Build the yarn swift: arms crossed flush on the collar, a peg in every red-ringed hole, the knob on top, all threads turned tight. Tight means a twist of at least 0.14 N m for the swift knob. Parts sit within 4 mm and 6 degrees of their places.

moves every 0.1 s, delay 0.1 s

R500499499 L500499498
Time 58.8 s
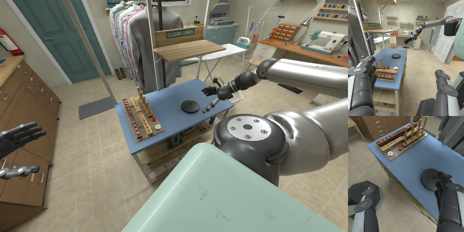C547 R548609384435573521520489597126t500425645i523574647m500574647r477574647e621537297 L401578295581514557557503418126t500576645i523426647m500426647r477426647e377581184 E451547

R500497499 L500497498
R500491498e500492501 L500491499e500492501
R501483498e500483500 L501483499e500483501
R501476499e500478500 L501477498e500478501
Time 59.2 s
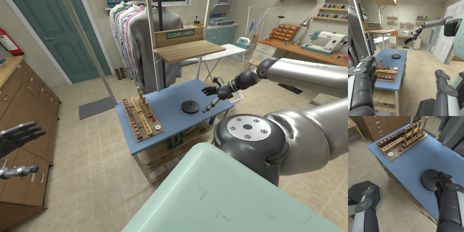C547 R548609384435573521520489597126t500425645i523574647m500574647r477574647e621538297 L401578295581514557557503418126t500576645i523426647m500426647r477426647e377582184 E451547

R501473498e500478500 L501473498e499477501
R500475498e500479500 L500476498e499478501
R500478499e500480501 L500479498e500480501
R500479499e500480502 L500480499e500480501
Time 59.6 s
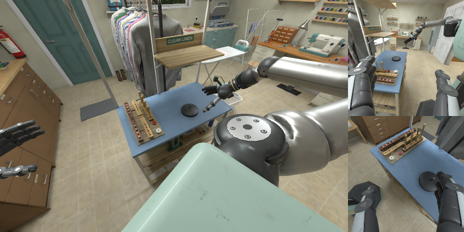C547 R548608384435573521520489597126t500425645i523574647m500574647r477574647e621537297 L401576295581514557557503418126t500576645i523426647m500426647r477426647e377581184 E451547

R500479499e500479501 L500478499e500479501
R500480499e500480501 L500480498e500480501
R500482498e500481501 L501482498e500481500
R500486498e500483502 L501487498e500482500
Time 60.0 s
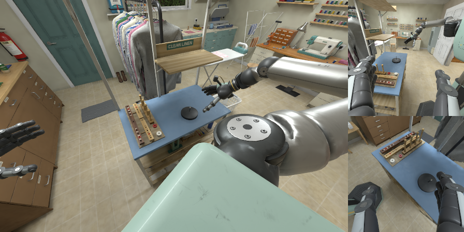C547 R548608384435573521520489597126t500425645i523574647m500574647r477574647e621537297 L401577295581514557557503418126t500576645i523426647m500426647r477426647e377581184 E451547

Le500490500
L500498499
L500499499
hold
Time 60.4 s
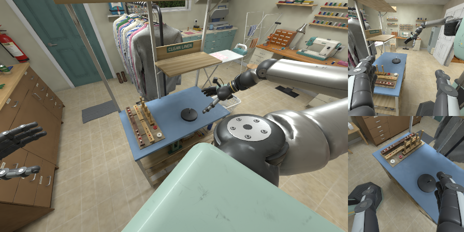C547 R548610384435573521520489597126t500425645i523574647m500574647r477574647e621537298 L401578295581514557557503418126t500576645i523426647m500426647r477426647e377580184 E451547

hold
R501498498
B501496494
B501488485
B502480474
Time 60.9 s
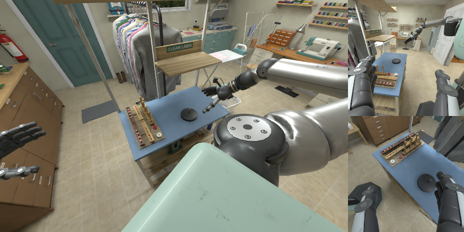C547 R548609384435573521519489597126t500425645i523574647m500574647r477574647e622537298 L401578295581514557557503418126t500576645i523426647m500426647r477426647e377580185 E451547

B503472464
B503465454
B503458445
B503452437
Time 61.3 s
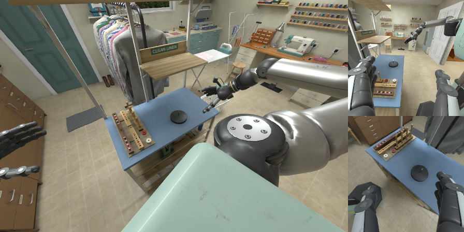C547 R548609384435573521520489597126t500425645i523574647m500574647r477574647e622537298 L402578295581514557557503418126t500576645i523426647m500426647r477426647e378580185 E451547

B503448432
B503445427
B503443424
B503441422
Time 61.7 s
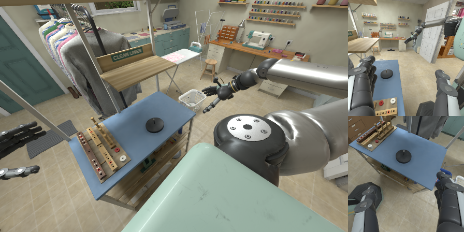C547 R548609384435573521520489597126t500425645i523574647m500574647r477574647e622537297 L402578294581514557557503418126t500576645i523426647m500426647r477426647e378580184 E451547

B503441423
B503442424
B503445427
B503449432
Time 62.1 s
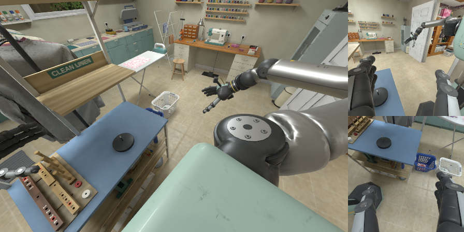C547 R548609384435573521520489597126t500425645i523574647m500574647r477574647e622537296 L402578294581514556557503418126t500576645i523426647m500426647r477426647e378580183 E451547

B503453438
B503459446
B503466454
B503473463
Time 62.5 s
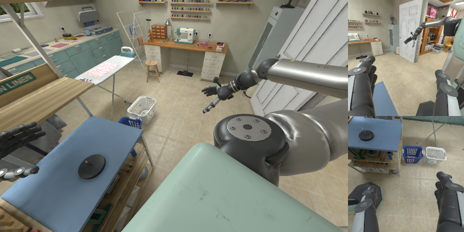C547 R548609383435573521520489597126t500425645i523574647m500574647r477574647e621537296 L401578294581514556557503418126t500576645i523426647m500426647r477426647e376580182 E451547

B502481474
B501488484
hold
R499498497
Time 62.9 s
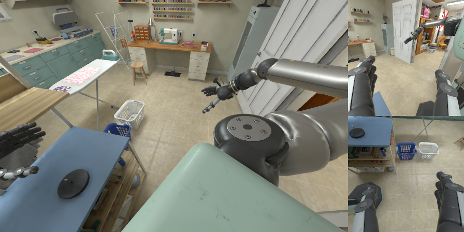C547 R547609383435573521520489597126t500425645i523574647m500574647r477574647e621537296 L401578294581514557557503418126t500576645i523426647m500426647r477426647e376580182 E451547

hold
hold
hold
hold
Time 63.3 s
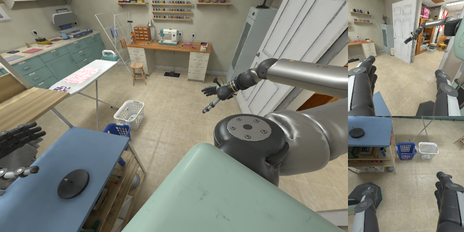C547 R548609384435573521519489597126t500425645i523574647m500574647r477574647e622537298 L401578295581514557557503418126t500576645i523426647m500426647r477426647e378580184 E451547

hold
hold
hold
hold
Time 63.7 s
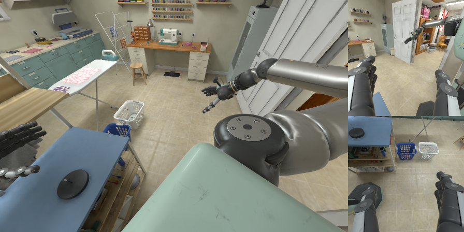C547 R548609384435573521520489597126t500425645i523574647m500574647r477574647e621537297 L401578295581514557557503418126t500576645i523426647m500426647r477426647e377580184 E451547

E503500
E517500
E542499
E573499
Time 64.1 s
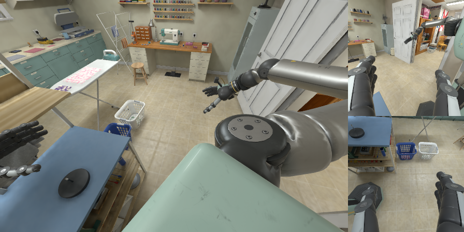C547 R551609383436573522521489597126t500425645i523574647m500574647r477574647e623537295 L403578296582514555555503417126t500576645i523426647m500426647r477426647e376580186 E452547

E603499
E627499
E646498
E657498
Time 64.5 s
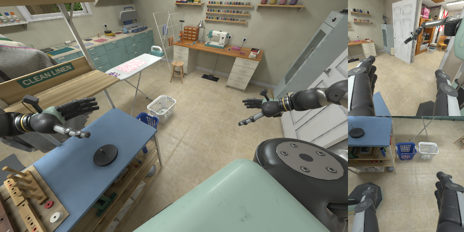C547 R604609353449573545557489582126t500425645i523574647m500574647r477574647e637537244 L434578330597514519519503402126t500576645i523426647m500426647r477426647e367580238 E475547

E660498
E654498
E640498
E618499
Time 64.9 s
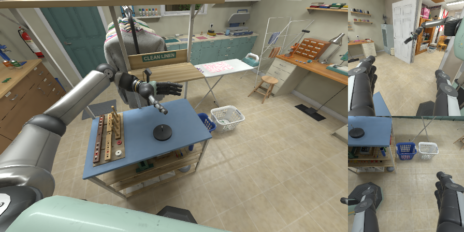C546 R657610261490573567596489527126t500425645i523574647m500574647r477574647e613537156 L510578351587514453452503412126t500576645i523426647m500426647r477426647e401581323 E514546

E591499
E558499
hold
hold
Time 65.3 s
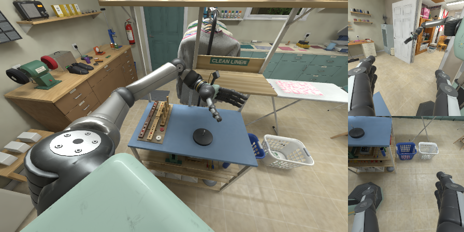C546 R653610192520573565598489483126t500425645i523574647m500574647r477574647e568537116 L560578336559514420419503441126t500576645i523426647m500426647r477426647e449581358 E540546

hold
hold
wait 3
Li500498499r500498499
Li500490495r500490495
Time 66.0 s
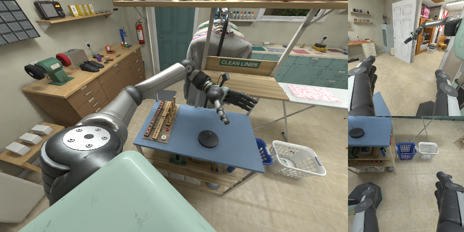C546 R651610186522573564597489479126t500425645i523574647m500574647r477574647e564537114 L564578334555514418417503445126t500576645i523426647m500426647r477426647e454581360 E542546

Li500486493r500486493
Li500480489r500480489
Li500484491r500484491
Li500487491r500487491
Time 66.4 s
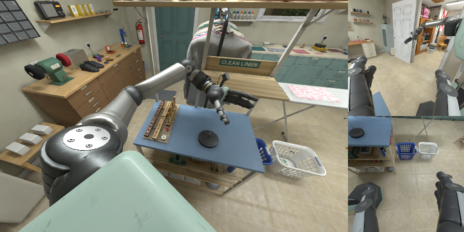C546 R651610186522573564597489479126t500425645i523574647m500574647r477574647e564537114 L564578334555514418417503445126t500576645i523409638m500426647r477409638e454581360 E542546

Li500491492r500491492
hold
hold
L497501500503500499500t500496500m500504500
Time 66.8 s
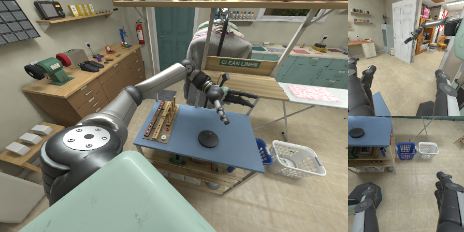C546 R651610186522573564597489479126t500425645i523574647m500574647r477574647e564537114 L564578334555514418417503445126t500576645i523399630m500426647r477399630e454581360 E542546

L495504500508500498500t500493500m500508500
L491510501514502497500t500490500m500510500
L487516502521504495500t500489500m500510500
L484520504528506494500t500490500m500510500
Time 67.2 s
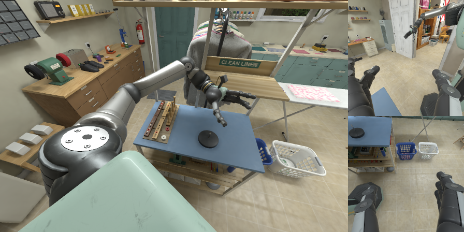C546 R651610186522573564597489479126t500425645i523574647m500574647r477574647e564537114 L562582334555525420416515448115t500568645i523398629m500435647r477398629e453578361 E542546

L481524505532508493500t500492500m500511500
L479526506533512493500t500494500m500511500e490468503
L478527506532515494500t500494500m500511500e491465502
L477526507532517495500t500494499m500511500e494467503
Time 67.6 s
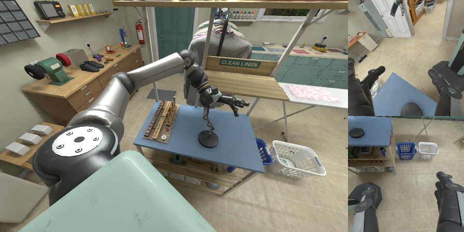C546 R651610186522573564597489479126t500425645i523574647m500574647r477574647e564537114 L554594337548555431414544475093t500559646i523398629m500448647r477398629e448567362 E542546

L476526508531519496500t500493499m500511500e496471500
L475526509530521496500t500492499m500511500e496473499
L475525509528523497500t500492500m500510500e497473499
L475525508527525498500t500491500m500505500e500474498
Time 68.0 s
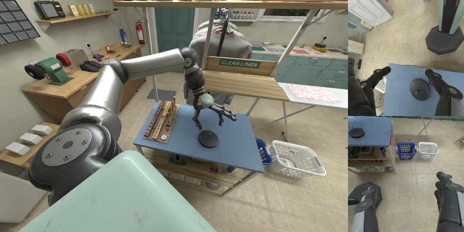C546 R651610186522573564597489479126t500425645i523574647m500574647r477574647e564538114 L544607341535580451417551523073t500551645i523398629m500460647r477398629e445554362 E542546

L475525509526526500500t500491500m500504500e501479499
L474523510524527501500t500491500e503478498
L473524510523529502500t500491500e503480498
L474523510522530503500t500497500i500500501m500507499r500500501e505481498
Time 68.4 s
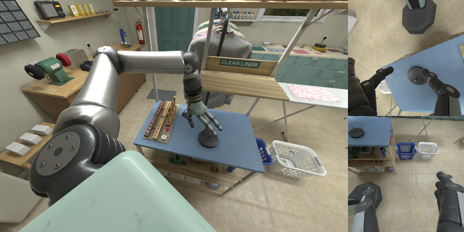C546 R652610186522573564597489479126t500425645i523574647m500574647r477574647e564537114 L533618346520594473437533570060t500542645i523398629m500465647r477398629e445543362 E542546

L474522510521530504500t500487498i500502502m500522495r500502502e505488499
L474522511520531505500t500498500i500500501m500500499r500500501e509487498
L473523511519532507500t500495500m500501500e509488499
L473522511518533508500t500501500m500488502e510494500
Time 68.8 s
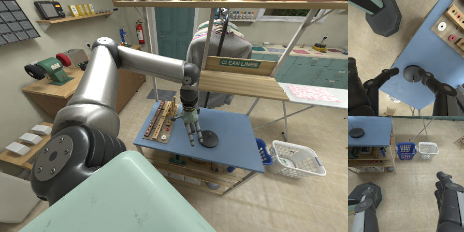C546 R652610186522573564597489479126t500425645i523574647m500574647r477574647e564537114 L522628352506600498477503597042t500535645i523398630m500475645r477398630e446537361 E542546

L474522511516532509500t500501500e510499501
L475521511515531510500
L476521510514531511500
L476522510513531512500
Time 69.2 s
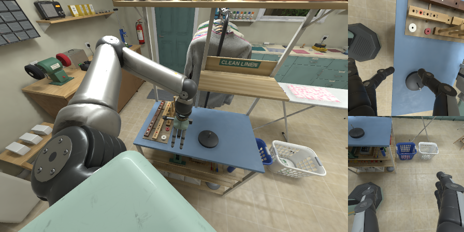C546 R652610186522573564597489479126t500425645i523574647m500574647r477574647e564537114 L511638358497598522527480594051t500535645i523397629m500467646r477397629e450536361 E542546

L475523510513532513500
L474525510512532515500
L475526511512532516500e514513504
L476527510511532516500e513519503
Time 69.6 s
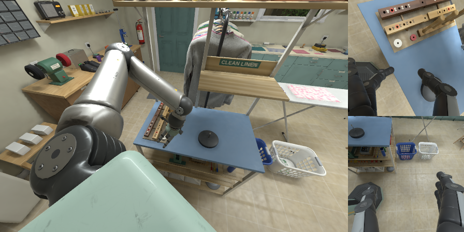C546 R652610186522573564597489479126t500425645i523574647m500574647r477574647e564537114 L501649363492590542572476565052t500536645i523397629m500466646r477397629e454541363 E542546

L477528509511531516500e510524503
L478527508509527516500e510525503
L481524508508523514500e506523503
L485520506506518511500e497523501
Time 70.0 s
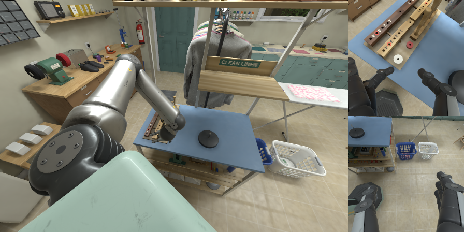C546 R652609186522573564597489479126t500425645i523574647m500574647r477574647e564537114 L492661367494581559597490524052t500536645i523397629m500466646r477397629e459550364 E542546

L489515504505513508500e492522501
L493509502503508505500e491517498
L497503500e496506499
Le500500500
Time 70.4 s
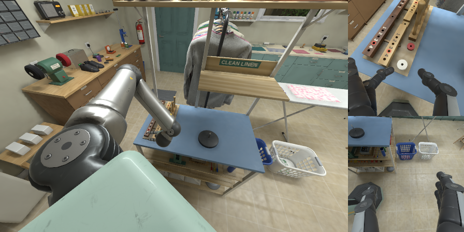C546 R652610186522573564597489479126t500425645i523574647m500574647r477574647e564537114 L488667369496577564600500506052t500536645i523397629m500466646r477397629e457559364 E542546

L499499500500500500500
hold
hold
hold
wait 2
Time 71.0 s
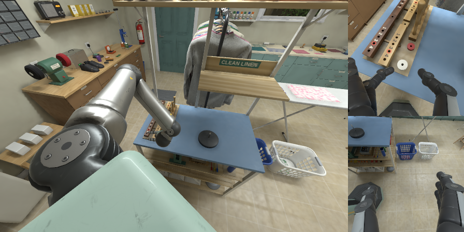C546 R652610186522573564597489479126t500425645i523574647m500574647r477574647e564537114 L488666369496577564600500506052t500536645i523397629m500466646r477397629e457559364 E542546

hold
L499502500
L497510504e486509499
L494520508e475515498
L491528512e470517495
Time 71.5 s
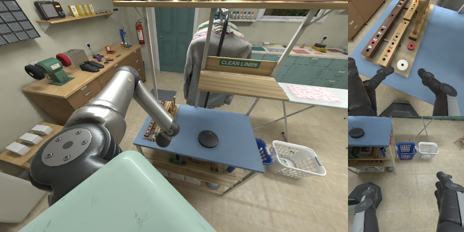C546 R651610186522573564597489479126t500425645i523574647m500574647r477574647e563537114 L487670371495577564600501506052t500536645i523397629m500466646r477397629e454561364 E542546

L491532514e470516495
L494528512e480512496
L497523508500501499500e489510496
L499517504e494507498
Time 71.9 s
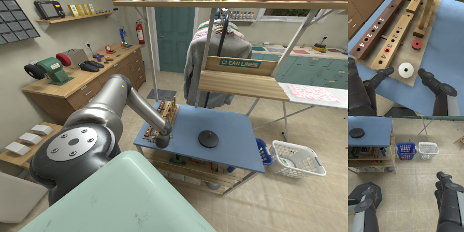C546 R652609186522573564597489479126t500425645i523574647m500574647r477574647e564537114 L485683376495577564600501507052t500536645i523397629m500466646r477397629e445568361 E542546

L499512502e497506498
L499506501
hold
hold
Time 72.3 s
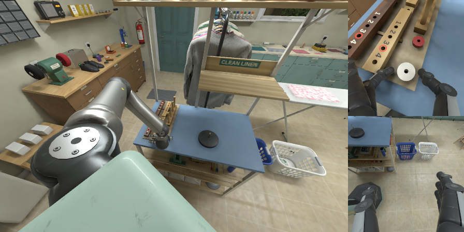C546 R652609186522573564597489479126t500425645i523574647m500574647r477574647e564537114 L485687377496577564600500506052t500536645i523397629m500466646r477397629e443571361 E542546

hold
hold
hold
L499500499
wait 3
Lt500497500m500503500
L499499499t500493500m500507500
Lt500490500m500510500
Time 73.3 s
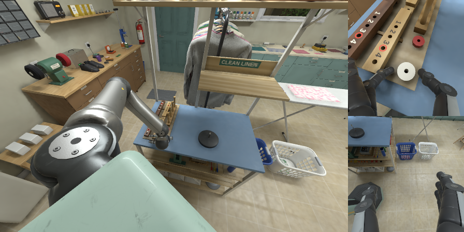C546 R652609186522573564597489479126t500425645i523574647m500574647r477574647e564537114 L485687377496577564600500506052t500535645i523397629m500466646r477397629e443571361 E542546

Lt500497500m500504500
Lt500487497i500503503m500519495r500503503
Lt500499500i500500499m500501500r500500499
Lt500498500m500502500
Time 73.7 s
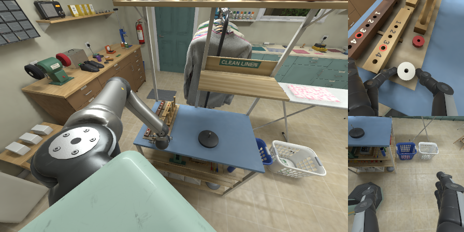C546 R652609186522573564597489479126t500425645i523574647m500574647r477574647e564537114 L485687377496577564600500506036t500528645i523398629m500475646r477398629e443571361 E542546

Lt500487496i500501501m500518494r500501501
Lt500475491i500503502m500536484r500503502
Lt500470487i500505504m500542477r500505504
L499494499t500472488i500507505m500539479r500507505e492500498
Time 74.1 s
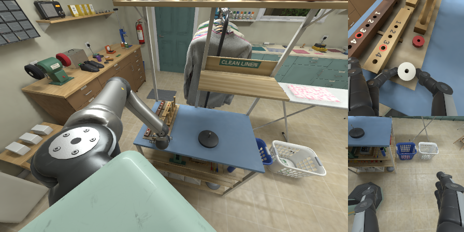C546 R652609186522573564597489479126t500425645i523574647m500574647r477574647e564537114 L485687377496577564600500506031t500527644i523401632m500478646r477401632e443571361 E542546

L499482499t500472489i500506505m500537481r500506505e478499494
L499475499t500474490i500507505m500535483r500507505e473499492
L499475500t500476491i500507504m500534484r500507504e479498494
L499482501i500504503m500533485r500504503e488497497
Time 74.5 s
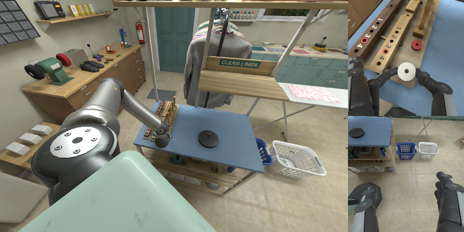C546 R652610186522573564597489479126t500425645i523574647m500574647r477574647e564537114 L484681376496577564600500506030t500526644i523408638m500478645r477408638e435571359 E542546

L499491500t500477492i500504502m500532486r500504502
Lt500478492i500505503m500531486r500505503
L500500500i500502501r500502501
Li500503501r500503501
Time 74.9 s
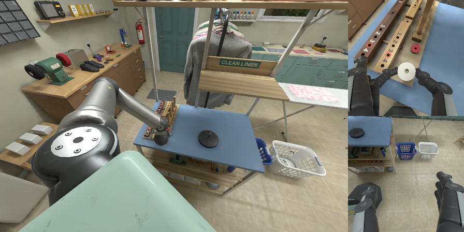C546 R652610186522573564597489479126t500425645i523574647m500574647r477574647e564537114 L484676377496577564600500506030t500526644i523415642m500478646r477415642e432570358 E542546

L505499499500501500500i500502501m500530487r500502501
L516496499500503500500i500503501r500503501
L529494500500505500500i500504502r500504502
L540492500500507500500
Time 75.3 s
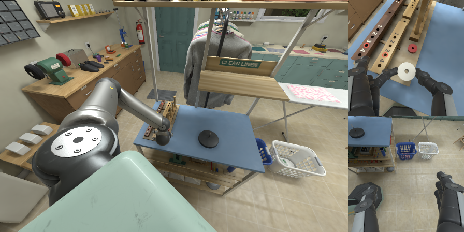C546 R652609186522573564597489479126t500425645i523574647m500574647r477574647e564537114 L488675377498577564600500504030t500526644i523417643m500478646r477417643e435570359 E542546

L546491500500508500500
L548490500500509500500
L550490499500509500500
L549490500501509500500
